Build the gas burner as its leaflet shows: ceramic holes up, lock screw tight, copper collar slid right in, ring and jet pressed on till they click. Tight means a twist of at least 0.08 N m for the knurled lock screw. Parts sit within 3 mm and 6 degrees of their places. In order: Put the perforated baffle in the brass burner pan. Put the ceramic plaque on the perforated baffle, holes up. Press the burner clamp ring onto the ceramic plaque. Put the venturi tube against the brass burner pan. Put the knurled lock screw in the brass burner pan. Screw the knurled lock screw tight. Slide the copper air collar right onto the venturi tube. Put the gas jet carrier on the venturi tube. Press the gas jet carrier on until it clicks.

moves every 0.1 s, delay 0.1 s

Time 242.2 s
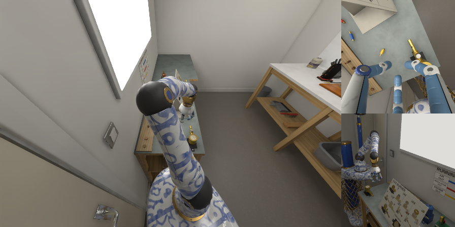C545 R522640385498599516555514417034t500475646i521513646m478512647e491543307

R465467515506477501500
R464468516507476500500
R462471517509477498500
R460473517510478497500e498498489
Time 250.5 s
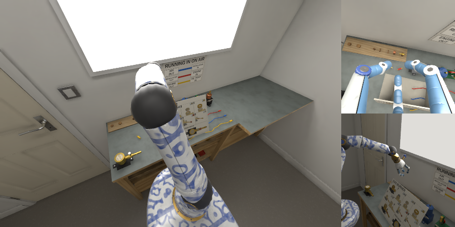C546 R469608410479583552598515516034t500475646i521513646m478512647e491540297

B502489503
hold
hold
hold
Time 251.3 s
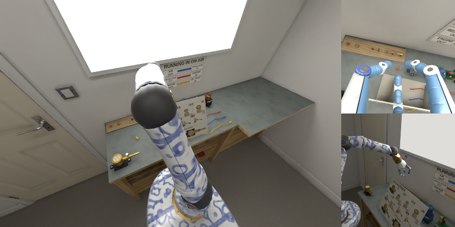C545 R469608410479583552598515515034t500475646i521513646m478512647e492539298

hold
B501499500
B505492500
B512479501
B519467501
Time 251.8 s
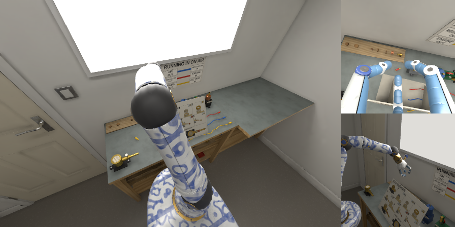C545 R469608410479583552598514516034t500475646i521513646m478512647e492539298

B523460501
B523459501
B520464501
B515474500
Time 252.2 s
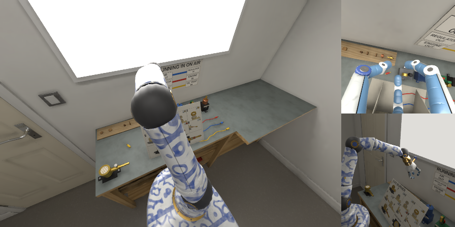C546 R469608410479583552598515515034t500475646i521513646m478512647e491540297

B507488500
hold
hold
hold
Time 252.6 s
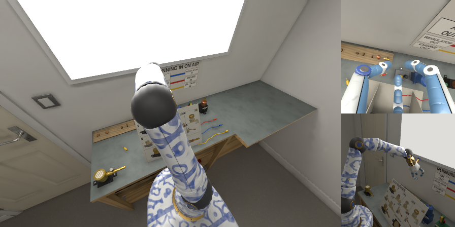C545 R469608410479583552598515516034t500475646i521513646m478512647e492539298

hold
hold
hold
hold
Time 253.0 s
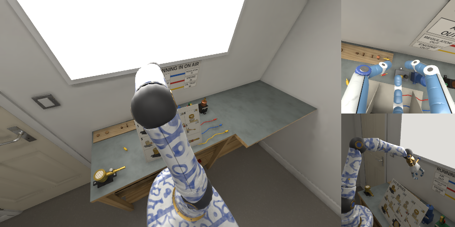C545 R469608410479583552598515516034t500475646i521513646m478512647e492539298

R496504500
R490510499499499499500
R482518499496495496500
R475526500494492493500
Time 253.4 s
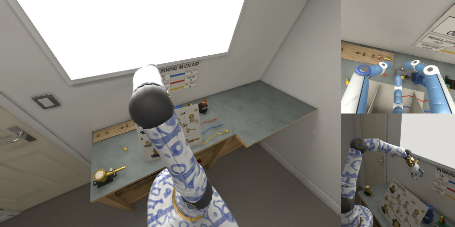C545 R463614410480586548597511520034t500475646i521513646m478512647e488542300

R471535500494492493500
R471542499495492493500
R474546498495493494500
R477549499495494496500
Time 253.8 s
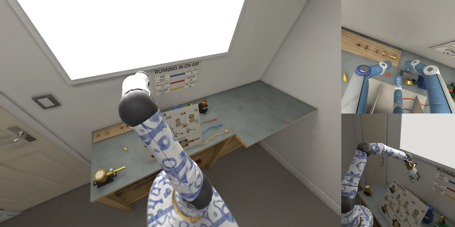C545 R452631409484591539596504529034t500475646i521513646m478512647e477551308

R481550499496495497500
R482550499497495497500
R483550499497495497500
R484549500497496497500
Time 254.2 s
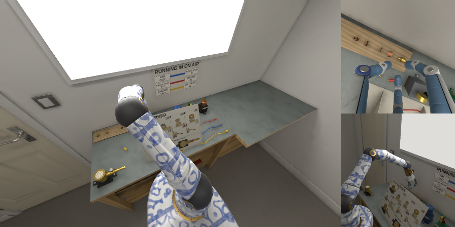C545 R444654409487594532593501536034t500475646i521513646m478512647e470562315

R486544501497496498500
R489536501498497499500
R494525502
R497516503
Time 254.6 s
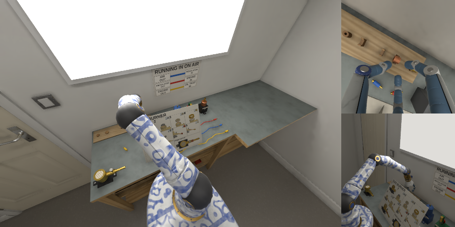C545 R439671409488595528592500540034t500475646i521513646m478512647e465573321

R499507501
hold
hold
hold
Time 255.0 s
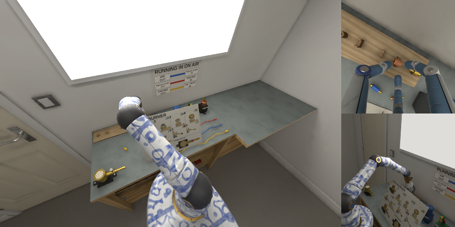C545 R439672409488595529592500540034t500475646i521513646m478512647e465574322

hold
R500500500
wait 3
R500504502
R500509504
R500512505
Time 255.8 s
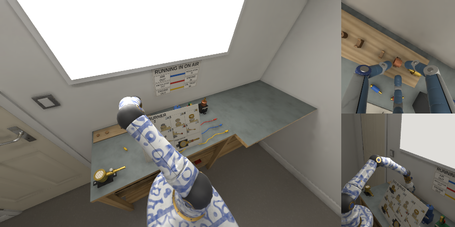C545 R438674410488595529592500540034t500475646i521513646m478512647e465575323

R500514505500501500500e495513505
R499512504
R498509503
R500505502
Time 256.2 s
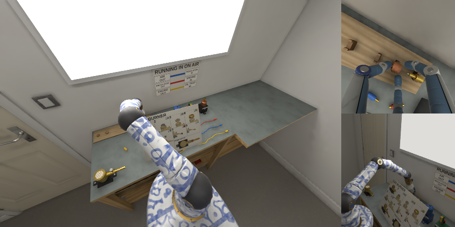C546 R438679412488595528592500539034t500475646i521513646m478512647e463580325

hold
hold
Rt500502500i498498500m503499500
Rt500505500i496497500m505498500
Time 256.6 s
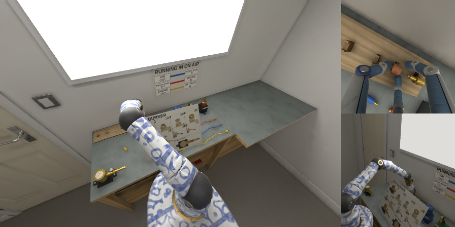C545 R438680412488595529592500539033t500475646i521513646m479512647e463581325

hold
Rt500504500i496498500m505497500
Rt500504500i496498500m505497500
Rt500504500i496498500m505497500
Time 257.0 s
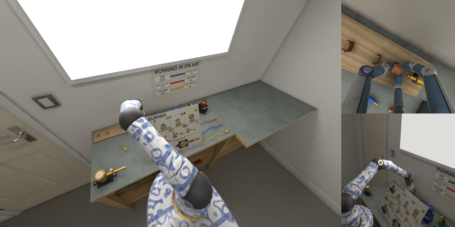C545 R438680412488595529592500539021t500481646i517510647m484509647e463581325

Rt500505500i496498500m502498500
Rt500501500i499499500m502498499
R500500500t500502498i497498498m504497497
Rt500502498
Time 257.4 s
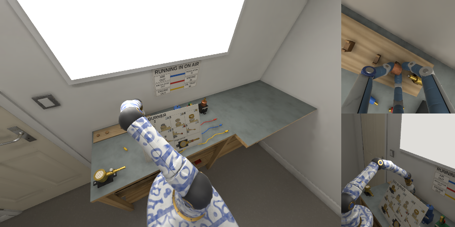C545 R438680412488595529592500539018t500482646i515509647m485508647e463580325

Rt500502499m504498498
Ri498499499
hold
hold
R500497500
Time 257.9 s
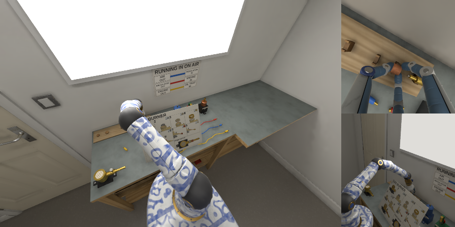C545 R438680412488595529592500539018t500482647i515509646m486509647e463580325

R500494500
R500490500
R500488500
R500489500
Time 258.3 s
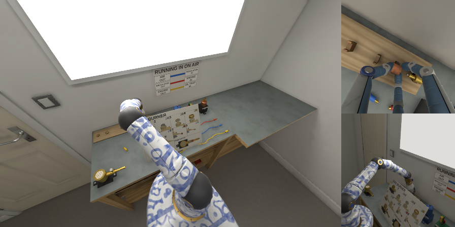C545 R438677412488595529592500539018t500482647i515509646m486509647e464578324

R501492500
R501495500
hold
R500500500i498498499m502498499
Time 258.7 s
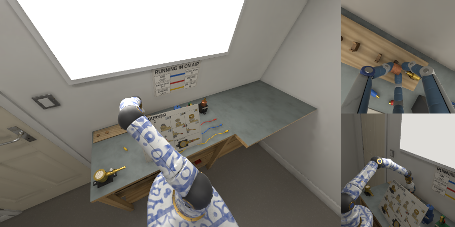C545 R438674412488595529592500539018t500482647i515509646m486509647e464577324

hold
hold
hold
R498499496500496499500
R495498491500491498500
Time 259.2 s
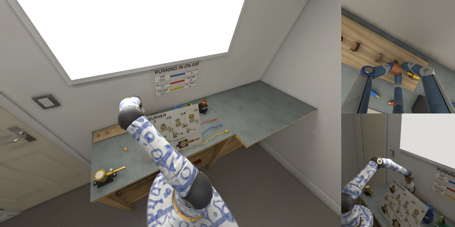C546 R438674412488595528591499541018t500482647i515508646m486508647e464577323

R491497484500483496500
R487497478500476494500
R485496474500472493500
R484496472500469493500
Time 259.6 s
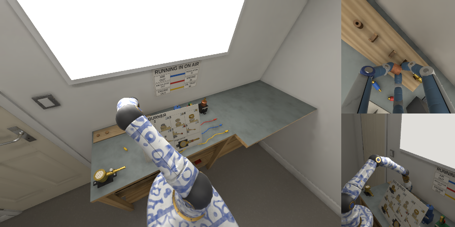C546 R432673402487596524572492569018t500482647i515508646m486508647e464572320

R486496471500469492500
R486496471500469492500
R488497472500469492500
R489497473500469492500
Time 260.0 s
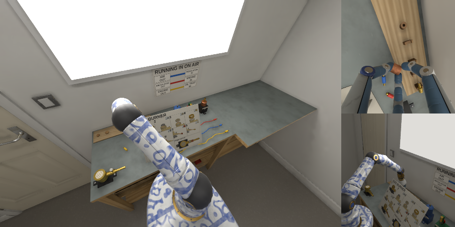C545 R426671388489598518524485596018t500482647i515508646m486508647e465568315

R490496472500468492500
R492497472500469492500
R494497473499469492500
R495498473499469492500
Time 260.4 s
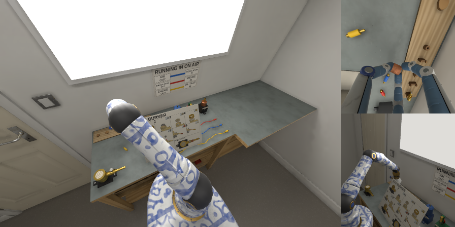C545 R422670377492599514480484597018t500482647i515508646m486508647e465564311

R496498470499469494500
R498498465499469496500
R502498462499469497500e508485486
R505498460498469497500e510484487
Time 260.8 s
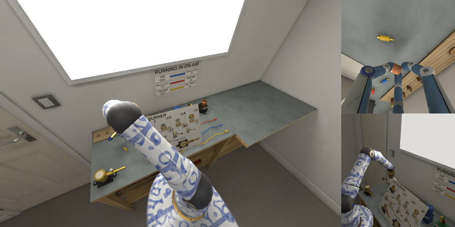C545 R422669360493599510431488571018t500482647i515508646m486508647e468558306

R508499460498469496500
R512499462498468496500
R515500463498468497500
R518500463498468497500
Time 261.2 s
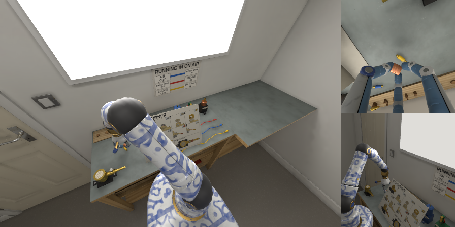C545 R427669342494600505405493530018t500482647i515508646m486508647e475551302

R519501462498468497500
R518501463498468497500
R517502465498468496500
R515503468498470496500
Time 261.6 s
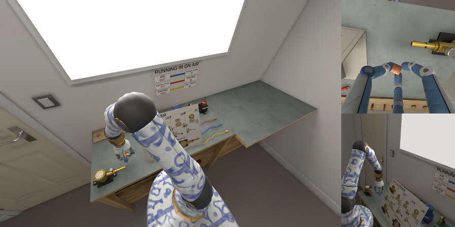C545 R434670328497600501401497486018t500482647i515508646m486508647e481545299

R511507474499478497500
R506510480499486498500
R501512488499493499500
R499512495
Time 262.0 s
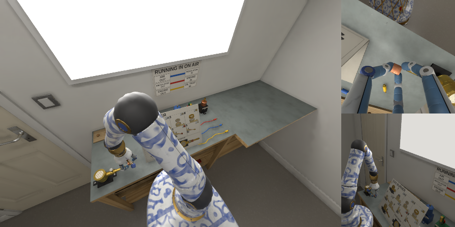C545 R437674319500600500407500462018t500482647i515508646m486508647e480545298

R499507498
hold
hold
hold
hold
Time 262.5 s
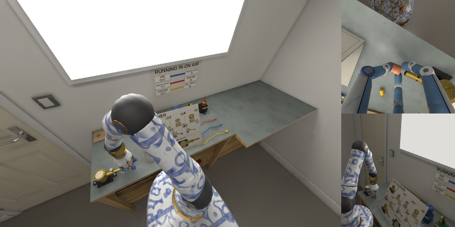C545 R436676318500600500407500463018t500482647i515508646m486508647e479546299

R500500500
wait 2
R497501499
R494502497500501500500
R493501497
R493500497
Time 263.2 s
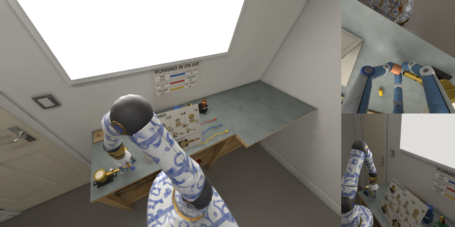C545 R434677317500600500407500464018t500482647i515508646m486508647e477547298

R494500497
R494500498
R494500498
R495499498
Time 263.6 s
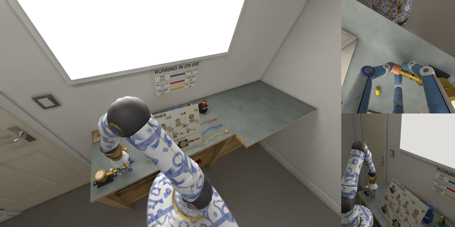C545 R432677316500600500407500463018t500482647i515508646m486508647e476548298

R496499498
R496500498
R497500498
hold
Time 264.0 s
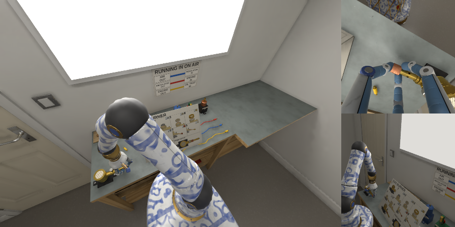C545 R430677315500600500407500463018t500482647i515508646m486508647e475548297

hold
hold
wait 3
Ri499499500m501499500
Rt500501500i499500500m501500500
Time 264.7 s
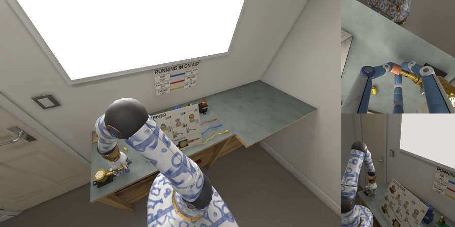C545 R430677315500600500407500463018t500482647i515508646m486508647e475548297

Rt500499500i501500500m499500500
Rt500498500i502501500m499501500
Rt500497500m498501500
Rt500497500i503502500m497502500
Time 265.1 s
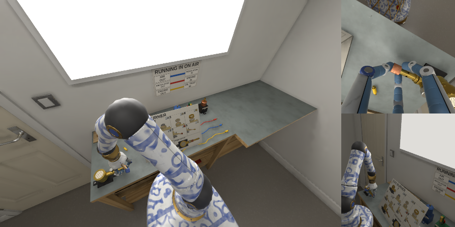C545 R430677315500600500407500463021t500481647i517509647m485509647e475548297

Rt500497500m496502500
hold
hold
hold
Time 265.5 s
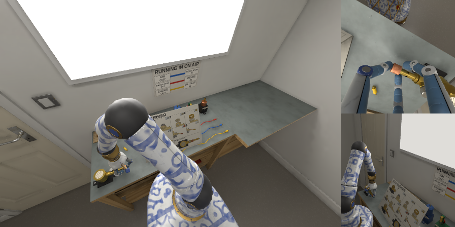C545 R430677315500600500407500463028t500477647i519511647m481511647e475548297

R501499501501500498500
R501498501503500494500
R501497500504499490500
R502497500505498487500
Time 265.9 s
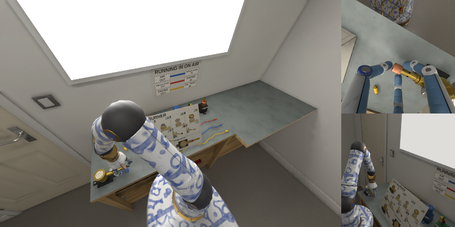C545 R430676316508600503408509463029t500477647i519511647m481511647e472550295

R502496501506498486500
R502496501507498485500
R502497500507498486500
R501497500505498489500
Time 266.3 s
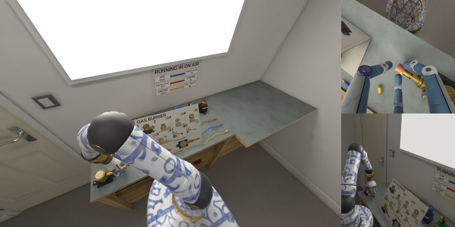C545 R432674316529595513413532462029t500477647i519511647m481511647e465554289

R501498501503499493500
R501499501502500497500
hold
hold
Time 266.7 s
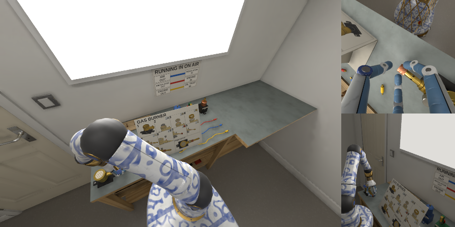C545 R432673316535592516416538462029t500477647i519511647m481511647e463556288

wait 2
R500501500
Rt500503500i497499500m503498500
R500501499t500506500i495497500m505497500
Rm505497500
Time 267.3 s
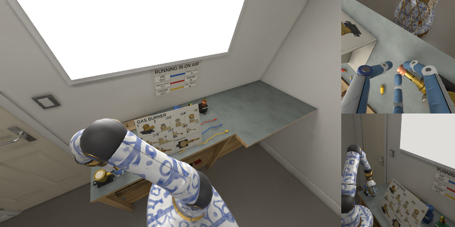C545 R432674316535592516416538462026t500479647i518510647m482511647e463556288

Rt500506500i495497500m505497500
Rt500505500i500500499m501500499
Rt500505500i500501499m501500499
Rt500505500
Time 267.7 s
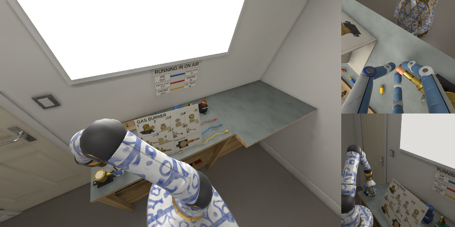C545 R432674316535592516416538462017t500487647i517508647m484509647e463556288

Rt500505500
Rt500506500
Rt500506500
Rt500502498i496498498m505498498
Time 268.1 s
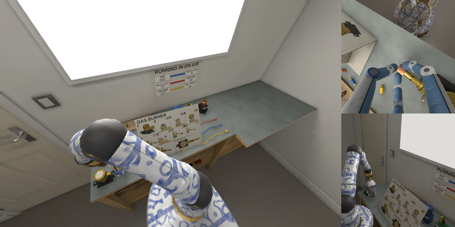C545 R432674316535592516416538462014t500492647i517509647m484509647e463556288

Rt500504496i491495496m509495495
Rt500506495i488493494m513493493
Ri489495495m511495495
Ri491496496
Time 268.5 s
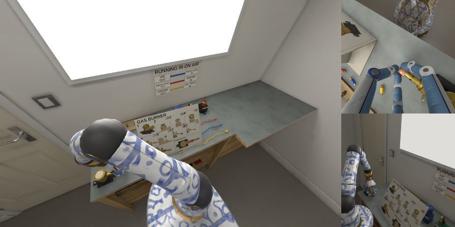C545 R432674316535592516416538462008t500495645i514506645m486506646e463556288

R496500498
R491499496
R488499495m510496495
R487500494i491498496e493506494
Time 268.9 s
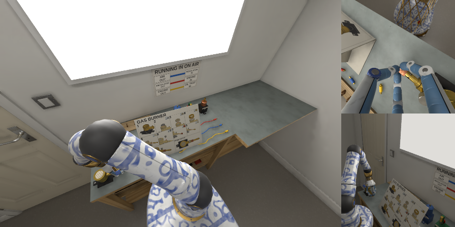C545 R430674315535592516416538462007t500496644i514505645m487506646e461557287

R486500494
R486499493
R490500495
R493500497
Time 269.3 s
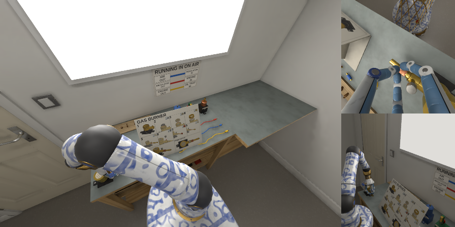C545 R424673312536592516416539463006t500495644i514504645m486504646e459560286

R492499496
R492500496
hold
hold
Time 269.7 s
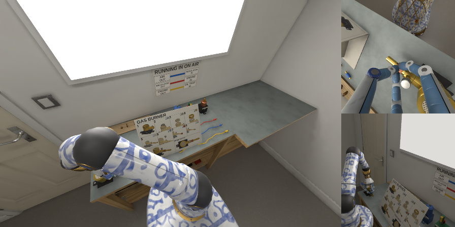C546 R422673311536592516416539463006t500493645i514502644m487501644e457561285

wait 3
R498500499
R499500499i492499497m508499497
Rt500501498i496501498m504501498
R499500500t500492501i502505501m498505501
Rt500486501i506507502m493508502
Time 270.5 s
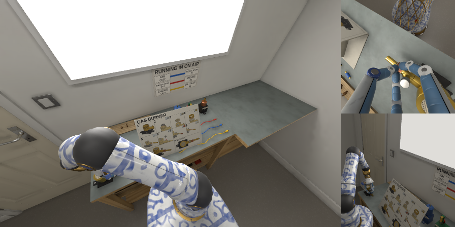C545 R422673311535592516416539463006t500492645i513503644m487501644e458561285

Rt500486502i506508503m492509503
Ri504505502m495507502
Rt500497500
Rm500502500
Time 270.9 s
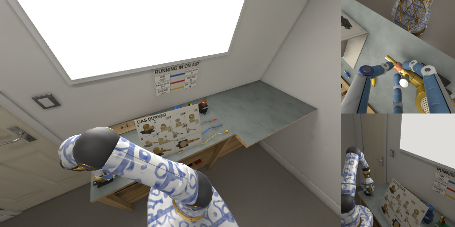C545 R422673311535592516416538462028t500478646i519511647m481511647e458561285

hold
hold
R501495500t500497500i503502500m497501500
R503488501
R505480502
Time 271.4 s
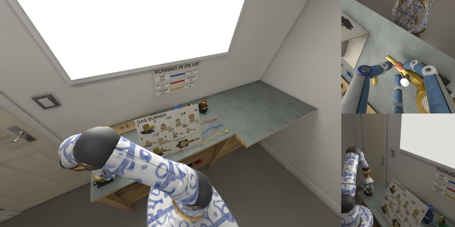C545 R422669312535592516416538462033t500476646i521512647m479512647e459559285

R505475502
R504478502
R503486501
R501493501
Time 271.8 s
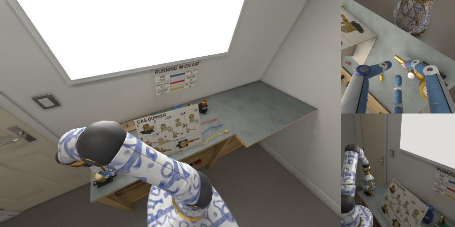C545 R424661312535592516416538462034t500475646i522513647m478512647e464554285

hold
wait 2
Rt500497501i503501501m498502501
Rt500483505i514508504m486508504
Rt500463505i532518504m468518504
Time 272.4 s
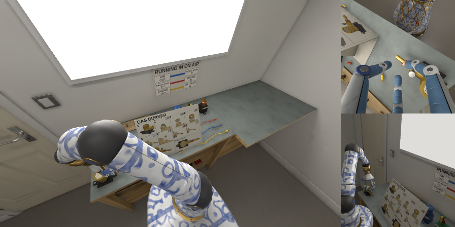C545 R424661312535592516416538462037t500473647i523513648m477513647e464554285

Rt500453500i542524500m458524500
Rt500460495i536521496m464521496
hold
Ri509505496
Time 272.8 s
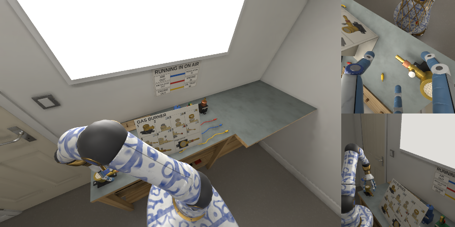C545 R424661312535592516416538462136t500423648i566538649m434538649e464554285

hold
hold
hold
R499497504500501500500t500511500i495497500m504498500
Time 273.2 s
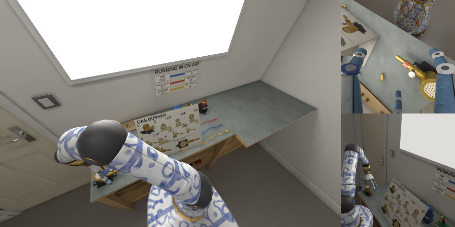C545 R424661312535592516416538462142t500417647i571541647m429541647e464554285

R498494511500504500500t500513500i490495500m509495499
R495492520500507500500t500511500i490494500m509495500
R493489527500510500500t500508500i490494500m509495500
R493491532501513504500t500506500i490494500m509495500
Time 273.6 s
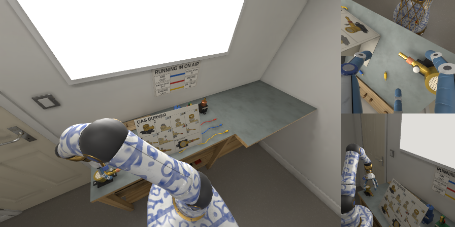C545 R422658320536592512412538471122t500432647i559534647m439535647e464556289

R494494536502516508500t500505500i490494500m509495500
R495497539503518511500t500505500i490494500m509495500
R494500541504520513500t500506500i490494500m509495500
R495501541504521514500t500507500i490494500m509495500
